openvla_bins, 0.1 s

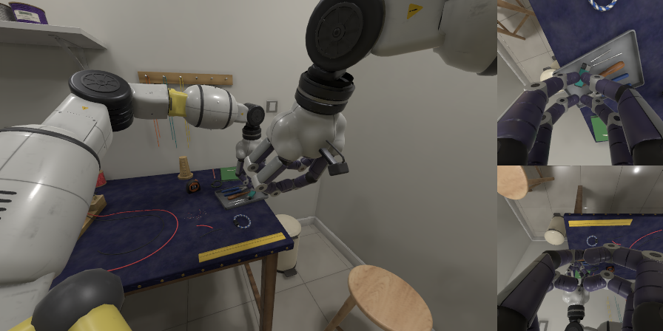R 96 56 465, -10 69 72, -96 14 -26, 0, tips 0 0 234, 29 18 173, -29 18 173, -29 -18 173. L 18 83 876, 2 88 47, -100 0 4, 0, tips 29 13 234, 29 -12 234, -29 -13 235, -29 13 234. Camera 486, 0 -93 -36

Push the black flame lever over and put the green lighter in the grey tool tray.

128 128 128 128 128 128 0 128 128 128 128 128 128 128 128 128 128 128 128 128 128 128 128 129 129 1 128 132 128 128 124 128 128 124 128 128 133 128
